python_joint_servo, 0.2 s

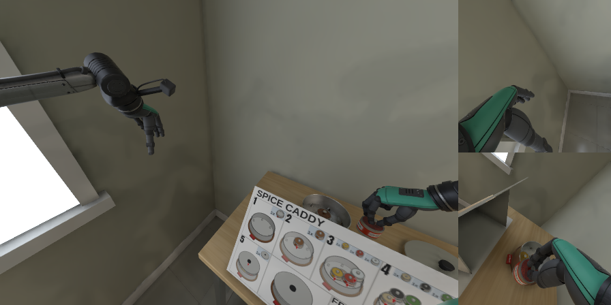R joints -6 139 -51 111 32 41 57, 306 -478 1060, 3 2 -100, 79 61 4, 4, tips 15 37 125, 24 55 126, 7 58 126, -10 41 60, -21 40 55. L joints 114 45 -98 97 78 -74 55, 553 151 1237, 0 0 -100, -100 0 0, 96, tips 15 12 123, 21 -106 124, 4 -106 125, -13 -107 122, -28 -104 102. Torso joints 379. Base. Camera 98 -13 1460, 84 -13 -53, -15 -99 0
right.servo_j([-0.099, 2.417, -0.898, 1.934, 0.553, 0.717, 0.989])
right.gripper.move(0.004)
right.move_thumb(0.015, 0.037, 0.125)
right.move_index(0.024, 0.055, 0.126)
right.move_middle(0.007, 0.058, 0.126)
right.move_ring(-0.010, 0.041, 0.060)
right.move_little(-0.021, 0.040, 0.055)
left.servo_j([1.994, 0.778, -1.716, 1.694, 1.353, -1.283, 0.961])
left.gripper.move(0.096)
left.move_thumb(0.015, 0.012, 0.123)
left.move_index(0.021, -0.106, 0.124)
left.move_middle(0.004, -0.106, 0.125)
left.move_ring(-0.013, -0.107, 0.122)
left.move_little(-0.028, -0.104, 0.102)
torso.move(0.379)
base.move(0.000, 0.000, 0.000)

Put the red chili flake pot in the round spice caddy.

right.servo_j([-0.235, 2.346, -0.757, 1.782, 0.461, 0.810, 0.994])
right.gripper.move(0.000)
right.move_thumb(0.015, 0.044, 0.123)
right.move_index(0.024, 0.052, 0.125)
right.move_middle(0.006, 0.053, 0.125)
left.servo_j([1.993, 0.777, -1.716, 1.693, 1.354, -1.283, 0.960])
